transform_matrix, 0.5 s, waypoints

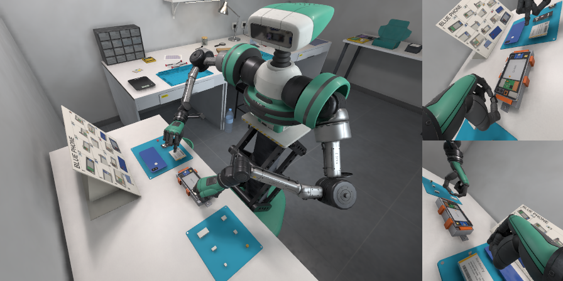R 446 -174 875, 44 36 -82, 63 53 57, 0, tips 21 44 80, 18 47 124, 6 44 74, -10 40 66, -22 39 60. L 462 107 854, 3 -3 -100, -76 65 -4, 6, tips 18 -32 106, 18 -61 108, 6 -44 64, -10 -42 57, -22 -41 52. Base. Camera 719 471 1527, -45 -60 -66, -81 59 2
right matrix: -0.642 0.628 0.439 0.446 0.767 0.529 0.364 -0.174 -0.004 0.570 -0.821 0.875; gripper: 0.000; thumb: 0.021 0.044 0.080; index: 0.018 0.047 0.124; middle: 0.006 0.044 0.074; ring: -0.010 0.040 0.066; little: -0.022 0.039 0.060
left matrix: -0.646 -0.763 0.029 0.462 -0.763 0.646 -0.030 0.107 0.004 -0.042 -0.999 0.854; gripper: 0.006; thumb: 0.018 -0.032 0.106; index: 0.018 -0.061 0.108; middle: 0.006 -0.044 0.064; ring: -0.010 -0.042 0.057; little: -0.022 -0.041 0.052
base: 0.000 0.000 0.000

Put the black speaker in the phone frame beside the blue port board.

right matrix: -0.642 0.628 0.439 0.446 0.767 0.529 0.365 -0.174 -0.003 0.571 -0.821 0.875; thumb: 0.021 0.045 0.080; index: 0.018 0.048 0.125; little: -0.022 0.039 0.059
left matrix: -0.962 -0.273 0.004 0.477 -0.273 0.961 -0.049 -0.006 0.010 -0.048 -0.999 0.854; gripper: 0.000; thumb: 0.018 -0.035 0.104; index: 0.019 -0.056 0.106; middle: 0.006 -0.045 0.064; little: -0.021 -0.041 0.053
